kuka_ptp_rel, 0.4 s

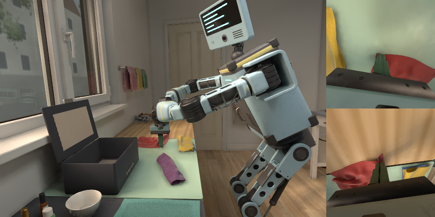R joints 110 35 -103 87 91 -67 -43, 544 -171 42, -1 13 -99, -100 -9 0, 2. L joints 94 9 -82 67 68 -85 -35, 560 34 14, 0 0 -100, 100 -5 0, 0. Torso joints 409. Base. Camera 396 1146 389, 12 -98 -14, -99 -12 -5

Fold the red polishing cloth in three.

R: PTP_REL {A1 0.01, A2 0.06, A3 -0.02, A4 0.13, A5 -0.04, A6 0.02, A7 0.08}
R: GRIP(0.0)
L: PTP_REL {A1 0.72, A2 0.66, A3 0.60, A4 1.63, A5 0.40, A6 -1.29, A7 0.64}
